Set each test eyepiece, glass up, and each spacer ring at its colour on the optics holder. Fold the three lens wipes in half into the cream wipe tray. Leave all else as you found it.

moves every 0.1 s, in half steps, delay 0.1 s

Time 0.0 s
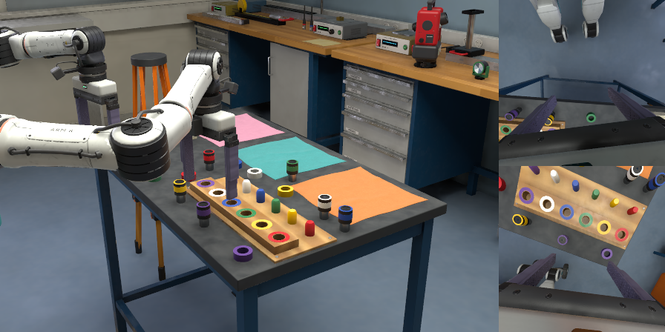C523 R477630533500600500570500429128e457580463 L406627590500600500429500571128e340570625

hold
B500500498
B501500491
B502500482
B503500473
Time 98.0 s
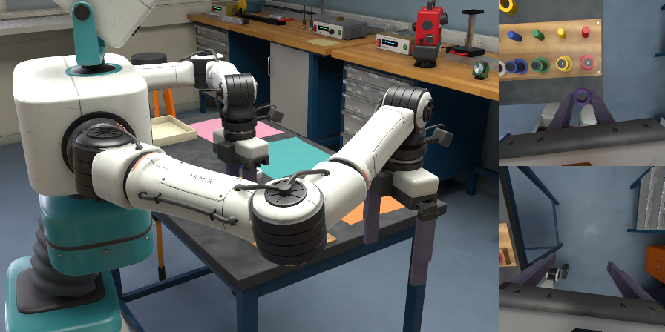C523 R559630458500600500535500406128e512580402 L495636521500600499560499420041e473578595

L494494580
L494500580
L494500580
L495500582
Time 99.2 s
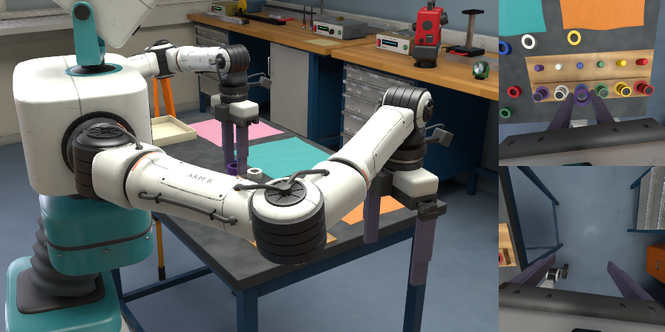C523 R559630458500600500535500406128e512580402 L490635574500600499560499420041e437580629

L495500582
L495500582502500499500
L494500580
L494502580e454492515
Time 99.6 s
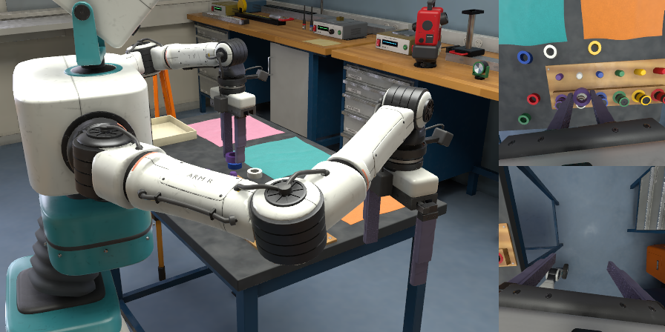C523 R559630458500600500535500406128e512580402 L489635592500600499560499420041e425580633

L494516573
L495530564
L498544540
L499552517
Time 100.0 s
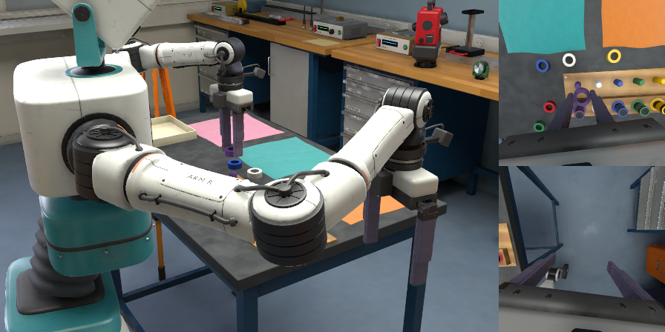C523 R559630458500600500535500406128e512580402 L487640607500600499560499420041e418581635

L501544504
L500530500
L499514498
hold
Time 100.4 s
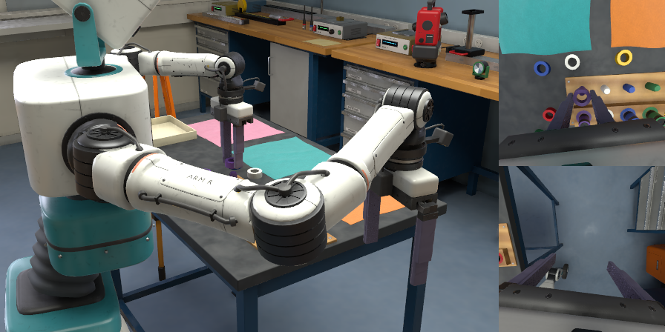C523 R559630458500600500535500406128e512580402 L487648608500600500560500420041e417584635

hold
hold
L500502500
L501506502
L501508502
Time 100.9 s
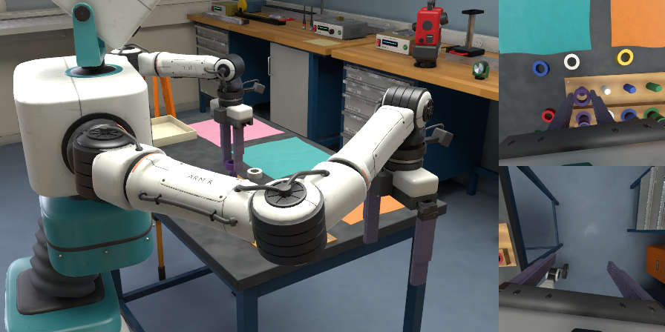C523 R559630458500600500535500406128e512580402 L487649608500600500560500420041e417584635

L500508500
L500508500
L500506500
L500508500
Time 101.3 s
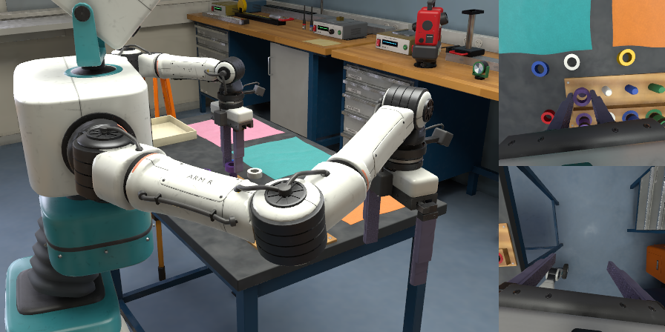C523 R559630458500600500535500406128e512580402 L487650608500600500560500420041e417584635

L500510500
L500510500
L500508500
L500508500
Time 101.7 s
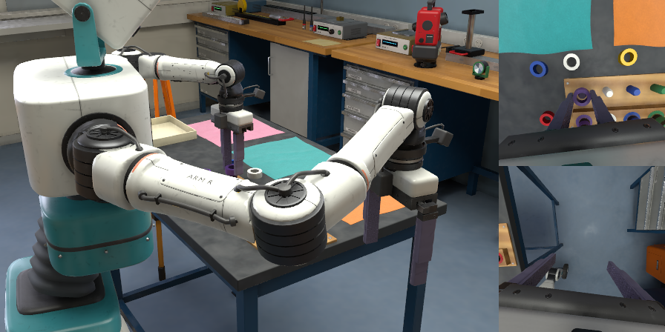C523 R559630458500600500535500406128e512580402 L487652608500600500560500420041e417585635

L500508500
L500508500
L500510500
L500510500
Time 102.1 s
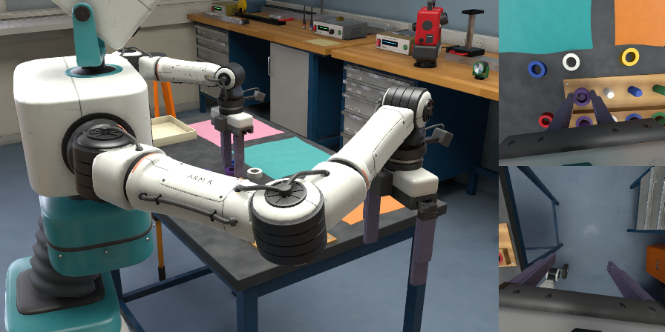C523 R559630458500600500535500406128e512580402 L487655608500600500560500420041e417586635

L499510498
L499508498
L500508500
L500508500
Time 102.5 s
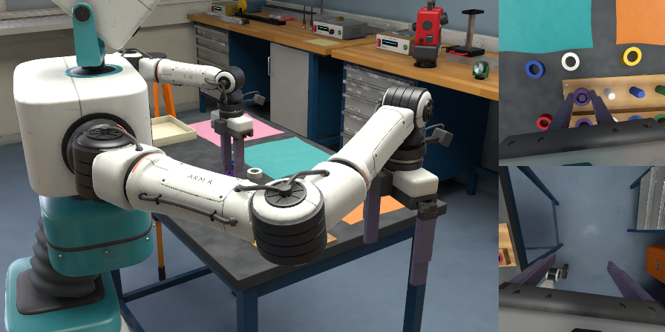C523 R559630458500600500535500406128e512580402 L487657608500600500560500420041e417586635

L500508500
L500508500
L500510500
L502510499
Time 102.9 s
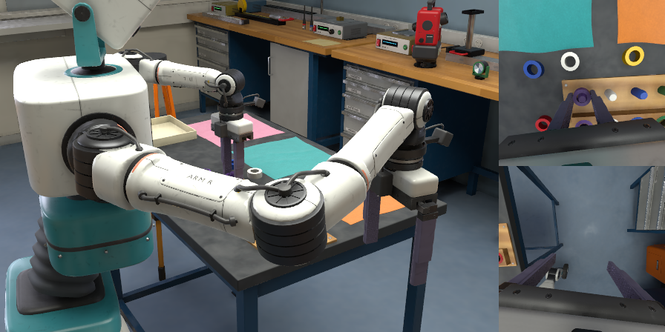C523 R559630458500600500535500406128e512580402 L487659608500600500560500420041e417587635

L500510500
L500508500
L500508500
hold
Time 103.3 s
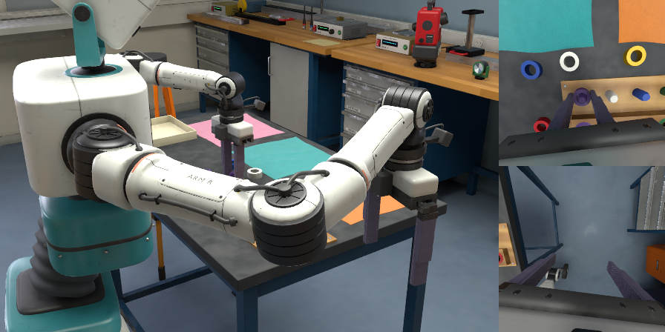C523 R559630458500600500535500406128e512580402 L487660608500600500560500420041e417587635

L500500500
hold
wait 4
L501500502500500500515
hold
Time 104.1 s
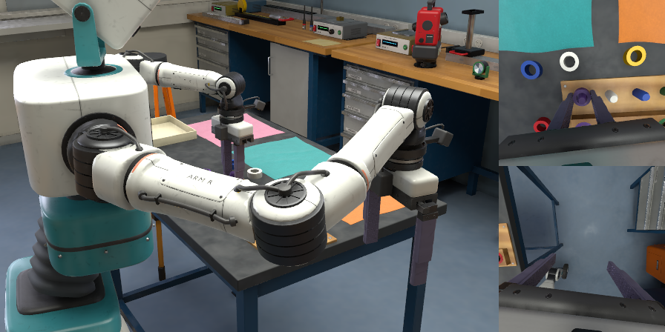C523 R559630458500600500535500406128e512580402 L487660608500600500560500420041e417587635

L500500500
hold
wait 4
L500492500
L500480500
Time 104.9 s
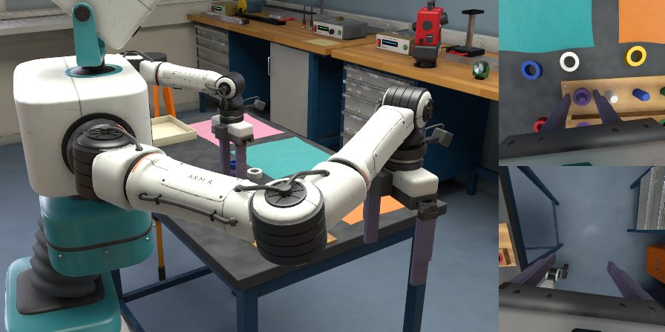C523 R559630458500600500535500406128e512580402 L487660608500600500560500420056e417587635

L500466500
L501458502500500500503
L507450508500502500500
L516448516500504500505
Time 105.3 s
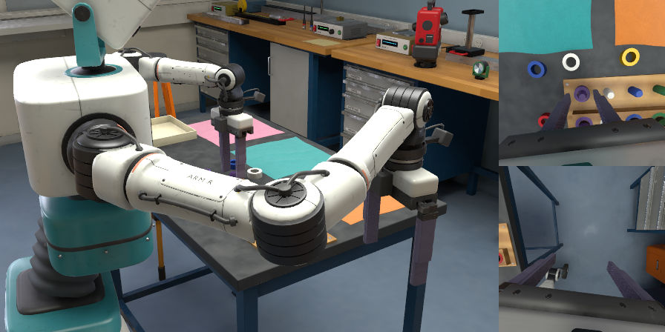C523 R559630458500600500535500406128e512580402 L488652609500600500560500420056e417585635

L529464531501504502500
L539484542501504502500
L544494547500504500500
L544500545500504500500
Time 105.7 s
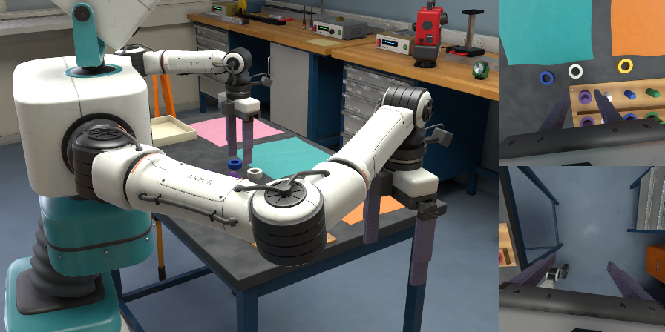C523 R559630458500600500535500406128e512580402 L494645616500600500558500418061e423583634

L538510538
L529520531
L514524519
L504520505
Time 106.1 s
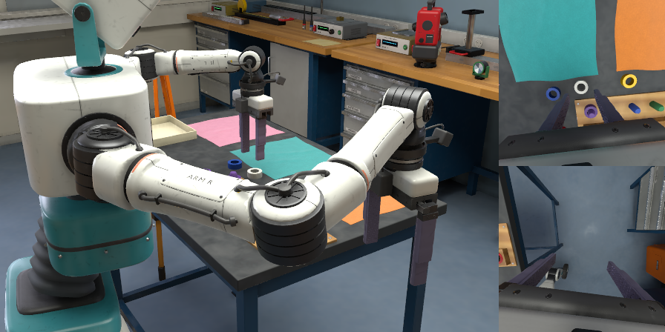C523 R559630458500600500535500406128e512580402 L502648624499600499556500417061e428585632

L500512500
hold
hold
hold
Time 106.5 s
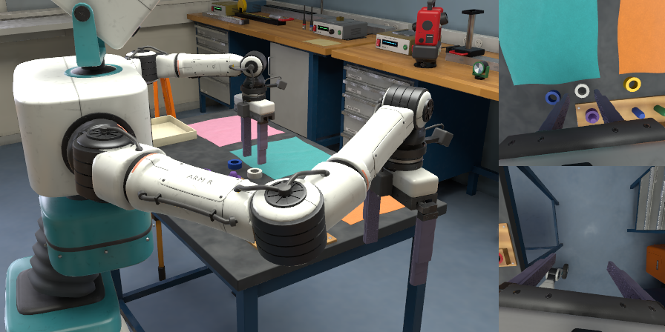C523 R559630458500600500535500406128e512580402 L502650624500600500557500418061e427585632

L500522500
L500546500
L500556500
L500550500
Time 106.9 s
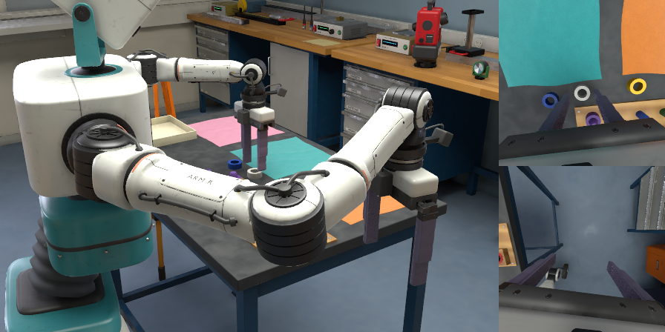C523 R559630458500600500535500406128e512580402 L502658624499600500557500418061e428588632

L500530500
hold
hold
hold
hold
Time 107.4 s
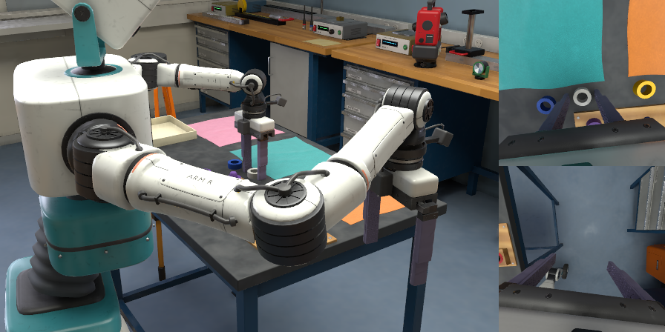C523 R559630458500600500535500406128e512580402 L502662624500600500557500418061e428590632

L500500500500500500494
hold
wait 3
L500500500500502500494
hold
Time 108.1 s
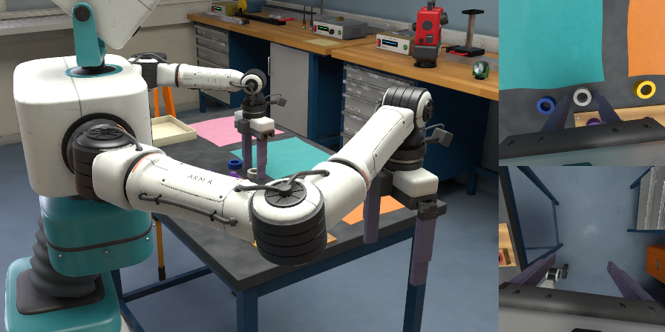C523 R559630458500600500535500406128e512580402 L502662624500600500556500417049e428590632

L500500500500500500494
hold
L500500500500500500494
hold
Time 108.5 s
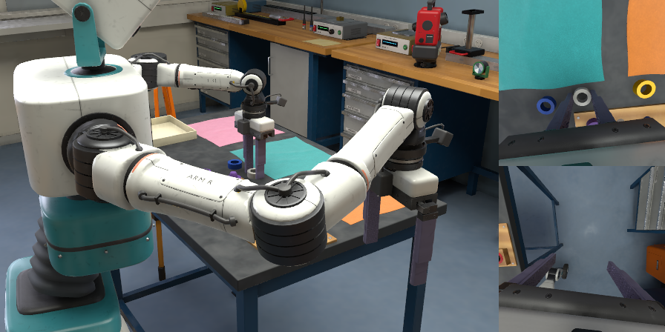C523 R559630458500600500535500406128e512580402 L502662624500600500556500417041e428590632

hold
L500500500500500500494
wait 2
L500490500500498500500
L500476500
L500462500500498500500
